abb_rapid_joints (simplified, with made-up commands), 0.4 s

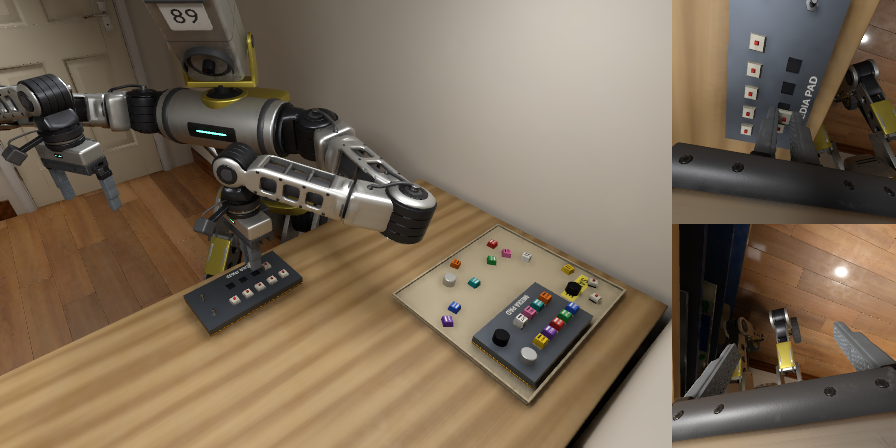R joints 102 52 -75 129 -68 104 -99, 306 -174 138, 0 0 -100, 0 -100 0, 110. L joints 81 53 -71 138 -85 102 54, 288 170 53, 0 0 -100, -51 -86 0, 14. Torso joints 271. Base. Camera 775 509 563, -76 -26 -59, -32 95 0
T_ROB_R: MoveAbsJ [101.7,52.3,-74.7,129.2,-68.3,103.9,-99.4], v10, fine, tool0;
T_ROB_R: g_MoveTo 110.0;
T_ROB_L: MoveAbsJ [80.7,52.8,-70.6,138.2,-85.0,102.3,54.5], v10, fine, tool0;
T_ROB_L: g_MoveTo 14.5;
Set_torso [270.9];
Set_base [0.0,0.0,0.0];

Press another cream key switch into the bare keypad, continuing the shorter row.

T_ROB_L: MoveAbsJ [79.2,53.4,-71.6,138.7,-87.2,101.4,54.1], v30, fine, tool0;
T_ROB_L: g_MoveTo 7.5;
